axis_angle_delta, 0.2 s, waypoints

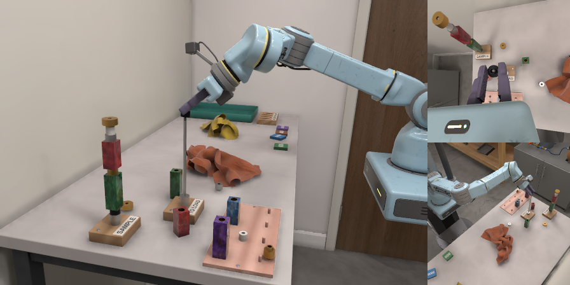R 646 337 253, 75 13 -65, 15 -99 -3, 19. Base. Camera 420 1055 399, 21 -93 -29, -97 -23 3

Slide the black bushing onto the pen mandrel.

position: 0.0 -0.1 -1.1; rotation: 0.90 0.44 0.01 1.1; gripper: 0.0
base: 0.0 0.0 0.0
